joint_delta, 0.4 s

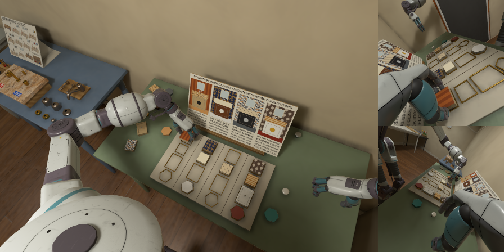R joints 94 80 -86 100 122 -70 -74, 567 -441 202, -1 -1 -100, 7 100 -1, 70, tips 22 12 153, 34 103 155, 9 103 154. L joints 70 57 -66 97 102 -64 -62, 630 240 68, -1 0 -100, 0 100 0, 50, tips 22 -22 153, 34 -92 154, 9 -92 154. Torso joints 520. Base. Camera 160 -197 1143, 41 35 -84, 49 -86 -13

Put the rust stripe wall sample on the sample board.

R500500500499501500499501t500500500i500501500m500500500 L502494500497495501504485t502471494i498515497m499515496 B500500500
